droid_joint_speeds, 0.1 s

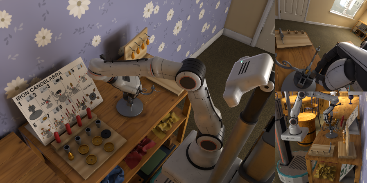R joints -20 18 91 -73 130 114, 525 31 173, 12 -19 -98, -71 -70 5, 4, tips 21 54 176, 33 79 177, 9 79 178, -14 61 80, -31 60 72. Torso joints 381. Base. Camera -103 727 1154, 44 -53 -72, -76 -65 1

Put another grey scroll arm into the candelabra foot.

[0.00, -0.01, 0.04, 0.13, -0.17, 0.15, 1.00, 0.000, 0.000, 0.000, 0.000, 0.000, 0.000, 0.000, 0.000, 0.000, 0.000, 0.000, 0.000, 0.000, 0.000, 0.000, 0.000, 0.000, 0.000, 0.00]
